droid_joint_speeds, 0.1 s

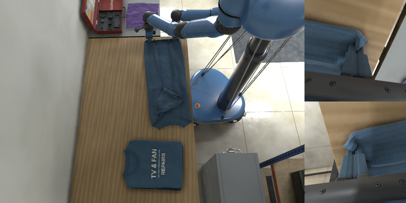R joints -24 4 87 6 -91 -6, 416 -38 17, -4 10 -99, -51 86 10, 4. L joints -20 37 38 -4 -79 -132, 577 49 17, -5 10 -99, 45 -89 -11, 4. Torso joints 765. Base. Camera 43 1028 1499, 19 -34 -92, -90 -43 -3

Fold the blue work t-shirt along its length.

[-0.02, -0.07, 0.25, -0.02, -0.12, 0.03, 1.00, 0.00, -0.18, 0.51, -0.01, -0.30, -0.02, 1.00, 0.001, 0.000, 0.000, 0.00]
